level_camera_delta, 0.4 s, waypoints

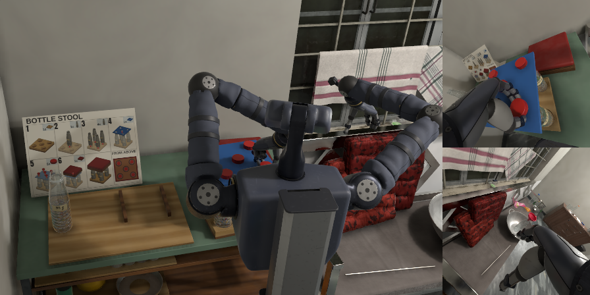R 559 952 1705, 0 100 0, 86 0 51, 96, tips 15 -12 123, 21 106 124, 4 106 125, -12 107 122, -28 104 102. L 206 1002 1503, 0 100 0, 71 0 -71, 34, tips 15 -21 124, 24 -69 125, 6 -70 125, -10 -43 56, -22 -42 51. Base. Camera 1255, 3 53 85, 100 -5 0

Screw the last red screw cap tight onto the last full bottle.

R499500501t500500500i500500500m500500500r500500500 L500507500499586500486t502474493i498512497m500512496r500500500l501501501 B500500500
